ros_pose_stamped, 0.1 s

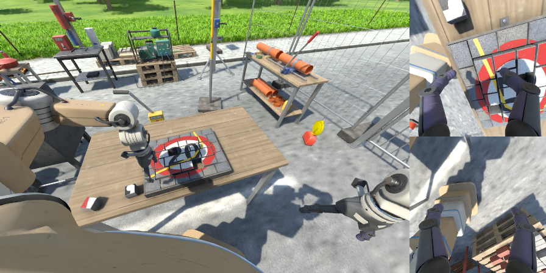R 308 -296 1006, 0 0 -100, -14 -99 0, 126, tips 0 -74 146, 0 74 147. L 306 357 922, 1 0 -100, 91 42 1, 84, tips 0 51 146, 0 -50 147. Base. Camera 91 28 1486, 64 24 -73, 35 -94 0
right_pose: {position: {x: 0.3076, y: -0.2963, z: 1.0064}, orientation: {x: -0.998, y: 0.070, z: 0.000, w: 0.001}}
right_gripper: {position: 0.1261}
right_thumb: {thumb_x: 0.0000, thumb_y: -0.0745, thumb_z: 0.1461}
right_index: {index_x: 0.0000, index_y: 0.0738, index_z: 0.1467}
left_pose: {position: {x: 0.3059, y: 0.3574, z: 0.9219}, orientation: {x: 0.538, y: 0.843, z: 0.002, w: 0.004}}
left_gripper: {position: 0.0836}
left_thumb: {thumb_x: 0.0000, thumb_y: 0.0505, thumb_z: 0.1461}
left_index: {index_x: 0.0000, index_y: -0.0497, index_z: 0.1465}
base: {forward: 0.0000, left: 0.0000, turn_left: 0.000}

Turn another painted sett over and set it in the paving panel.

right_pose: {position: {x: 0.3074, y: -0.2964, z: 1.0065}, orientation: {x: -0.998, y: 0.070, z: 0.000, w: 0.001}}
right_thumb: {thumb_x: 0.0000, thumb_y: -0.0744, thumb_z: 0.1461}
right_index: {index_x: 0.0000, index_y: 0.0736, index_z: 0.1468}
left_pose: {position: {x: 0.2859, y: 0.3751, z: 0.9215}, orientation: {x: 0.350, y: 0.937, z: 0.000, w: 0.002}}
left_gripper: {position: 0.0842}
left_thumb: {thumb_x: 0.0000, thumb_y: 0.0506, thumb_z: 0.1460}
left_index: {index_x: 0.0000, index_y: -0.0501, index_z: 0.1465}
base: {forward: -0.0001, left: -0.0002, turn_left: 0.000}
